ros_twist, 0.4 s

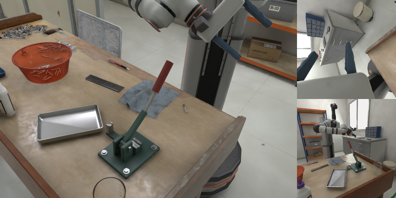R 405 -129 295, 50 73 -47, 32 -66 -68, 96. Camera 946 -400 578, -78 7 -62, 6 100 4

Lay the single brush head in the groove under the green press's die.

twist: {linear: {x: -0.066, y: 0.011, z: -0.109}, angular: {x: -0.65, y: -0.27, z: 0.37}}
gripper: {position: 0.096}
